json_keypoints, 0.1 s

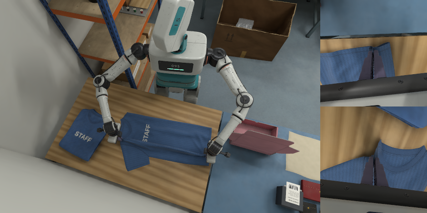R 531 -349 59, 0 0 -100, -100 6 0, 4. L 571 269 57, 0 0 -100, 100 -5 0, 4. Base. Camera 835 65 1397, -40 -11 -91, -14 99 -6
{"right": {"points": [530.4, -349.0, 178.9, 542.9, -350.1, 58.9, 518.6, -348.6, 58.8]}, "left": {"points": [570.6, 268.8, 177.5, 583.0, 268.2, 57.6, 559.3, 269.5, 57.4]}, "base": [0.0, 0.0, 0.000]}

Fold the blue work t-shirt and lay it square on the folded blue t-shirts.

{"right": {"points": [517.9, -348.8, 195.9, 529.0, -349.8, 75.9, 506.6, -348.4, 75.9]}, "left": {"points": [557.8, 270.4, 195.5, 569.5, 269.8, 75.5, 546.0, 271.1, 75.5]}, "base": [0.1, 0.0, 0.000]}
